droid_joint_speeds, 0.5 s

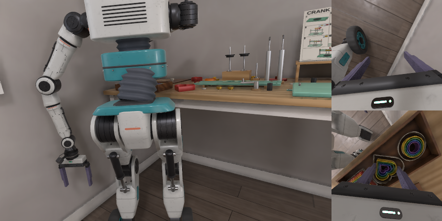R joints 98 4 -107 97 -84 73 -12, 372 44 860, 0 0 -100, 97 23 0, 75. L joints -6 40 -77 49 12 -9 69, 41 401 361, 0 0 -100, 0 100 0, 128. Torso joints 344. Base. Camera -818 -182 988, 96 7 -26, 5 -100 -7

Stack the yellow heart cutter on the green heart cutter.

[-0.01, 0.00, -0.01, 0.00, -0.01, -0.01, 0.00, 0.34, 0.00, 0.00, 0.00, 0.00, 0.00, 0.00, 0.00, 0.00, 0.000, 0.000, 0.000, 0.000]
